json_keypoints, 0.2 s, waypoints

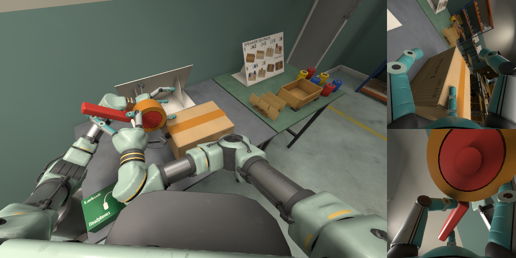R 441 228 350, 94 33 11, -17 73 -66, 122, tips 0 6 130, 83 47 141, -92 54 132. L 630 141 231, 43 -87 -25, 12 -22 97, 118, tips 0 67 146, 58 -34 147, -59 -30 147. Base. Head 3 50. Camera 101 7 686, 64 3 -77, 5 -100 0
{"right": {"points": [328.2, 189.0, 336.7, 453.2, 176.2, 397.4, 428.6, 279.8, 303.1], "thumb": [0.0, 5.6, 130.0], "index": [82.8, 46.7, 140.6], "middle": [-92.3, 53.5, 132.3]}, "left": {"points": [578.9, 245.4, 260.9, 638.4, 126.1, 297.8, 621.4, 155.8, 164.4], "thumb": [0.0, 67.2, 146.5], "index": [58.2, -34.3, 146.7], "middle": [-58.6, -30.1, 147.0]}, "base": [0.0, 0.0, 0.000], "head": [0.054, 0.872]}

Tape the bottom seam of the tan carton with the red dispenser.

{"right": {"points": [324.1, 196.3, 319.0, 446.5, 189.5, 384.0, 425.6, 284.2, 284.1], "thumb": [0.0, 19.4, 113.8], "index": [76.5, 34.4, 146.5], "middle": [-90.3, 40.6, 137.8]}, "left": {"points": [578.5, 244.6, 256.1, 638.2, 124.2, 294.9, 622.2, 157.4, 155.9], "thumb": [0.0, 67.7, 146.4], "index": [58.0, -34.2, 146.7], "middle": [-58.6, -48.6, 144.0]}, "base": [0.0, 0.1, 0.000]}
